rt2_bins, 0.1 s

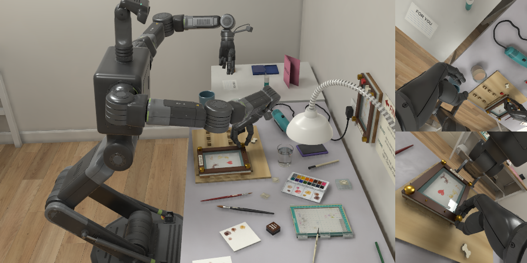R 459 3 55, 1 0 -100, -100 -7 -1, 12, tips 15 33 124, 24 60 126, 7 60 125, -10 43 55, -22 42 51. L 421 402 201, -9 -88 -47, -5 -46 88, 23, tips 15 -27 124, 24 -66 125, 6 -66 125, -10 -40 66, -21 -39 59. Base. Camera 381 -1607 1117, -5 85 -53, 100 3 -5

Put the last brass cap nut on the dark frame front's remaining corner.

0 128 128 128 128 128 85 255 128 128 128 128 128 128 128 128 128 128 128 128 128 128 128 128 128 128 128 128 128 193 128 128 128 128 128 128 128 128 128 128 128 128 128 128 128 128 128 128
